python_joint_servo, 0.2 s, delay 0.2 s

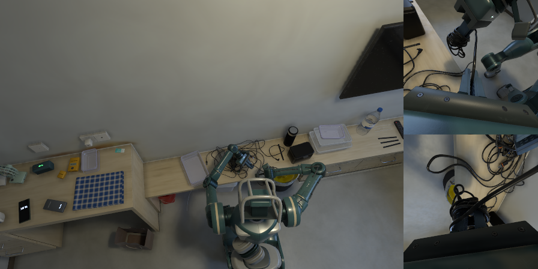R joints 96 47 -111 131 54 -86 -22, 414 -201 131, 45 -21 -87, 85 41 34, 14. L joints 58 4 -50 64 96 -96 -77, 445 -78 151, -50 -62 -61, -78 62 1, 5. Torso joints 82. Base. Camera -318 226 1998, 51 2 -86, -8 -99 -7
right.servo_j([1.678, 0.818, -1.945, 2.294, 0.939, -1.507, -0.384])
right.gripper.move(0.014)
left.servo_j([1.007, 0.076, -0.866, 1.118, 1.680, -1.672, -1.337])
left.gripper.move(0.005)
torso.move(0.082)
base.move(0.000, 0.000, 0.000)

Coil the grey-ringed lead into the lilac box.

right.servo_j([1.701, 0.821, -1.951, 2.289, 1.021, -1.448, -0.615])
right.gripper.move(0.000)
left.servo_j([0.999, 0.076, -0.859, 1.120, 1.689, -1.674, -1.349])
left.gripper.move(0.000)
